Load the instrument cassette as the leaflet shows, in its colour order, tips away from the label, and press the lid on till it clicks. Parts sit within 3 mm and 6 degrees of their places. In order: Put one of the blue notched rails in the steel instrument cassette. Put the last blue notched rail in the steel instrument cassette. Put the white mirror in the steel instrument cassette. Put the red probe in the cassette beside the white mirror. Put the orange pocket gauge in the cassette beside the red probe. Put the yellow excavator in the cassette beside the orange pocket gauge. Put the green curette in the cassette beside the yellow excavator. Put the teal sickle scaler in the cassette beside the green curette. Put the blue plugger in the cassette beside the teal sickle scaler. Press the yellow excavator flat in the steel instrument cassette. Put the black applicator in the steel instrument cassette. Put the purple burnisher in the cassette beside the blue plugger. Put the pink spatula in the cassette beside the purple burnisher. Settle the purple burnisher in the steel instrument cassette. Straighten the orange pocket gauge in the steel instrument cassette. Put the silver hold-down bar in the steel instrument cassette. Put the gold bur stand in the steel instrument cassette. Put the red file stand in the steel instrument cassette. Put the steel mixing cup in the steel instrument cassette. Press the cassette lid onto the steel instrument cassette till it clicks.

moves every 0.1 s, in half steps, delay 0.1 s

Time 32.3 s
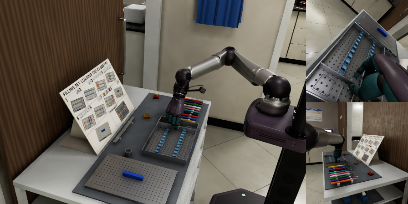C529 R542690537501600500468500405009t515529624i516563625m507543574r490540566l479539560e614629621

R494500477
hold
Rt500510499
R499500492t501514498
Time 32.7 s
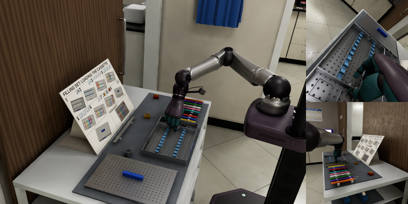C529 R541690534501600501468501405018t515520626i516563625m507543574r490540566l479539560e612630620

Rt501517497
R502498502t501519497
R505496507t501521496
R505480507t501522495
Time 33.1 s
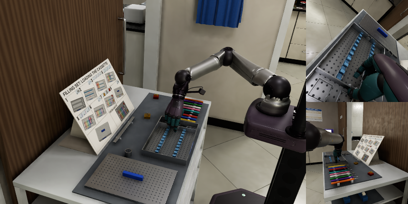C529 R542690535501600501468501405014t515524626i516563625m507543574r490540566l479539560e612630620

R504466501t501521495
R502458498t501518495
R502464498
R502478500t500495501
